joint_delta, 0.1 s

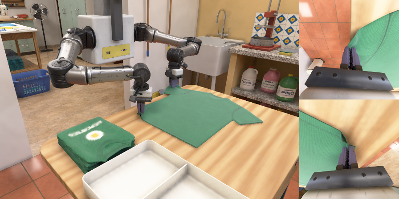R joints 74 41 -80 97 78 -91 105, 547 -207 27, 0 0 -100, -77 -64 0, 4. L joints 76 38 -85 115 79 -92 -23, 451 129 33, 0 0 -100, 98 -18 0, 4. Torso joints 239. Base. Camera 1205 -800 482, -65 64 -42, 69 72 1

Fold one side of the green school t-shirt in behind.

R501517490541504504525502 L495508499532499496524502
